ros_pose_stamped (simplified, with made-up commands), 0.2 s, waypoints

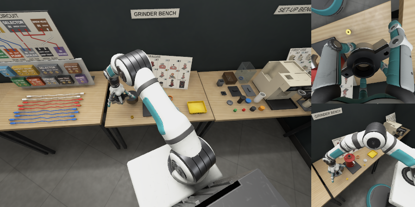R 678 147 198, 0 0 -100, 100 -1 0, 68, tips 0 -42 146, 92 -30 144, 26 35 147, -24 34 146, -100 -32 140. Base. Camera 10 159 1006, 52 -24 -82, -41 -91 0
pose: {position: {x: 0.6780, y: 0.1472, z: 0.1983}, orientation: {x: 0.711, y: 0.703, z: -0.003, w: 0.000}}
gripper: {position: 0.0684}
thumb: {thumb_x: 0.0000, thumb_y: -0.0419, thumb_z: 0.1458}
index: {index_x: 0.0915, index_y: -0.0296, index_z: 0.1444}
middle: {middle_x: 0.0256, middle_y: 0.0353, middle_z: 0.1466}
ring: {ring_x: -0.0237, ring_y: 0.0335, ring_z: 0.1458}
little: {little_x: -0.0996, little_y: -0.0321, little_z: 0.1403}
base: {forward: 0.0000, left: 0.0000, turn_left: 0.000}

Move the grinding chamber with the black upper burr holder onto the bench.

pose: {position: {x: 0.6771, y: 0.1756, z: 0.1490}, orientation: {x: 0.683, y: 0.730, z: 0.000, w: -0.001}}
gripper: {position: 0.0534}
thumb: {thumb_x: 0.0000, thumb_y: -0.0103, thumb_z: 0.1319}
index: {index_x: 0.0912, index_y: -0.0294, index_z: 0.1446}
middle: {middle_x: 0.0073, middle_y: 0.0093, middle_z: 0.1345}
ring: {ring_x: -0.0074, ring_y: 0.0114, ring_z: 0.1349}
little: {little_x: -0.0999, little_y: -0.0321, little_z: 0.1403}
base: {forward: 0.0001, left: 0.0001, turn_left: 0.000}
